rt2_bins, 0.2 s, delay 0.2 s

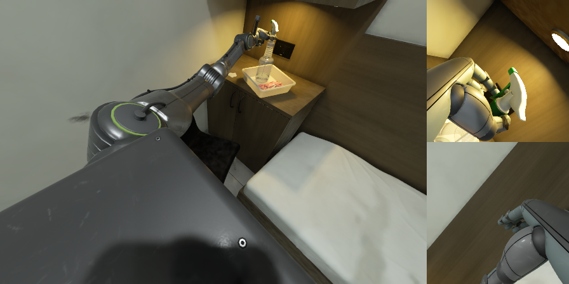R 670 -518 921, 65 76 -1, 75 -65 13, 114, tips 18 -13 147, 25 124 148, 5 125 149, -15 125 145, -33 123 122. L 999 573 1082, 86 -47 -17, -48 -88 0, 21, tips 18 -31 147, 19 -87 149, 8 -52 77, -11 -49 69, -25 -48 63. Camera 105 56 1361, 40 46 -79, 76 -66 0

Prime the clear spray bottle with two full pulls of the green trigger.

0 128 128 128 128 128 128 0 128 128 128 128 128 128 128 128 128 128 128 128 128 128 128 128 127 128 128 128 128 243 128 128 128 128 128 128 128 128 128 128 127 128 128 127 127
